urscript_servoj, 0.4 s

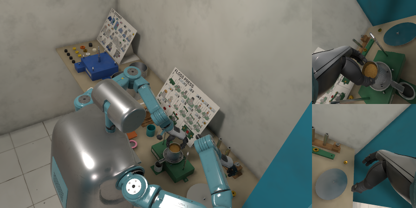R joints 124 63 -93 130 72 -101 91, 463 -294 278, -1 -2 -100, 87 -50 0, 80, tips 15 -1 124, 24 94 125, 7 94 125. L joints 104 23 -99 119 53 -69 76, 461 -11 145, 0 0 -100, -87 49 0, 56, tips 15 -7 125, 24 -79 126, 6 -79 126. Torso joints 233. Base. Camera -200 -653 1264, 45 58 -68, 84 -53 10
servoj([2.1676, 1.1020, -1.6267, 2.2724, 1.2599, -1.7600, 1.5969]) # right
rq_move(42) # right
set_thumb([0.015, -0.001, 0.124]) # right
set_index([0.024, 0.094, 0.125]) # right
set_middle([0.007, 0.094, 0.125]) # right
servoj([1.8140, 0.3997, -1.7267, 2.0725, 0.9177, -1.2068, 1.3202]) # left
rq_move(105) # left
set_thumb([0.015, -0.007, 0.125]) # left
set_index([0.024, -0.079, 0.126]) # left
set_middle([0.006, -0.079, 0.126]) # left
set_torso([0.233])
set_base([0.000, 0.000, 0.0000])

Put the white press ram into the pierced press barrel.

set_thumb([0.015, -0.002, 0.124]) # right
rq_move(44) # left
set_thumb([0.015, 0.001, 0.125]) # left
set_index([0.024, -0.093, 0.126]) # left
set_middle([0.006, -0.093, 0.126]) # left
